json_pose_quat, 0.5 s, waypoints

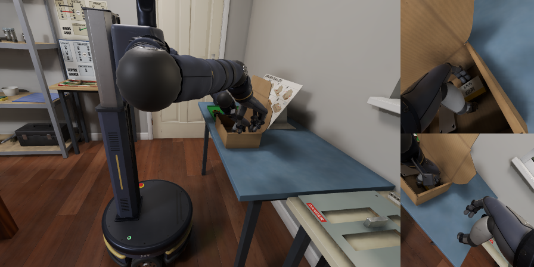R 411 -270 915, 0 0 -100, 94 34 0, 46, tips 15 16 124, 23 78 125, 7 78 125, -10 40 66, -21 39 60. L 487 -49 758, 0 0 -100, -100 0 0, 59, tips 15 -9 125, 24 -84 126, 7 -83 125, -10 -41 61, -21 -40 55. Base. Camera 148 -846 1182, 14 89 -44, 99 -13 6
{"right": {"position": [0.411, -0.270, 0.915], "rotation": [0.003, -0.574, -0.819, -0.001], "gripper": 0.046, "thumb": [0.015, 0.016, 0.124], "index": [0.023, 0.078, 0.125], "middle": [0.007, 0.078, 0.125], "ring": [-0.010, 0.040, 0.066], "little": [-0.021, 0.039, 0.060]}, "left": {"position": [0.487, -0.049, 0.758], "rotation": [0.002, -0.706, 0.708, 0.001], "gripper": 0.059, "thumb": [0.015, -0.009, 0.125], "index": [0.024, -0.084, 0.126], "middle": [0.007, -0.083, 0.125], "ring": [-0.010, -0.041, 0.061], "little": [-0.021, -0.040, 0.055]}, "base": [0.000, 0.000, 0.000]}

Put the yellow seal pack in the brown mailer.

{"right": {"rotation": [0.002, -0.573, -0.819, -0.001]}, "left": {"position": [0.487, -0.050, 0.777], "rotation": [0.001, -0.705, 0.709, -0.002], "thumb": [0.015, -0.010, 0.125], "index": [0.024, -0.083, 0.126], "middle": [0.007, -0.084, 0.125], "ring": [-0.010, -0.041, 0.066], "little": [-0.021, -0.040, 0.058]}, "base": [0.000, 0.000, -0.001]}
